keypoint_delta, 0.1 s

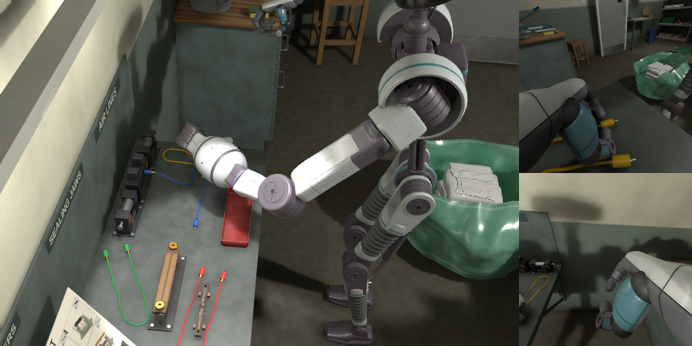R 91 1134 1991, -17 90 -41, -92 1 39, 11, tips 24 36 134, 26 81 135, 9 54 93. L -16 1466 1595, 41 90 -15, -34 0 -94, 10, tips 26 -36 132, 26 -80 134, 9 -54 92. Base. Camera 1464, 4 68 73, 100 -5 0

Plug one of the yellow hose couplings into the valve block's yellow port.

R499499500504500499495500502t500500500i500500501m500500499 L500502499505500512498500492t501475489i504522488m500500496 B500500500
